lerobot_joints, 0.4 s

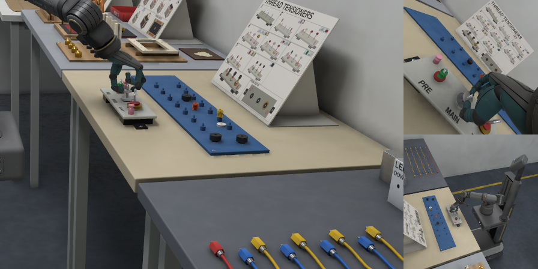R joints 90 -49 68 136 84 53 -68, 427 -1 47, 4 0 -100, 100 5 4, 8, tips 14 24 91, 15 52 92, 5 37 53. Torso joints 438. Base. Camera 35 -1536 470, 34 89 -31, 94 -33 8
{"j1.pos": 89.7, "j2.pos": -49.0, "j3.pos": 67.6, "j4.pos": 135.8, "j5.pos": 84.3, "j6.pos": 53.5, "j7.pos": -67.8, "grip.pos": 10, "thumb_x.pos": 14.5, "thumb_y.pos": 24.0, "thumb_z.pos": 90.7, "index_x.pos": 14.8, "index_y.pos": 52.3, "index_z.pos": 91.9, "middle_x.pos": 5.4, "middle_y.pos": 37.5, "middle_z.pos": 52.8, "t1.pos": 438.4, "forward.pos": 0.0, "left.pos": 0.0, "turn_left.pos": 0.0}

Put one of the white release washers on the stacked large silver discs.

{"j1.pos": 90.6, "j2.pos": -48.4, "j3.pos": 70.5, "j4.pos": 137.1, "j5.pos": 87.2, "j6.pos": 51.5, "j7.pos": -70.5, "grip.pos": 0, "thumb_x.pos": 15.4, "thumb_y.pos": 33.6, "thumb_z.pos": 86.9, "index_x.pos": 17.3, "index_y.pos": 42.4, "index_z.pos": 87.2, "middle_x.pos": 5.5, "middle_y.pos": 37.0, "middle_z.pos": 53.5, "t1.pos": 438.2, "forward.pos": 0.0, "left.pos": -0.1, "turn_left.pos": 0.0}
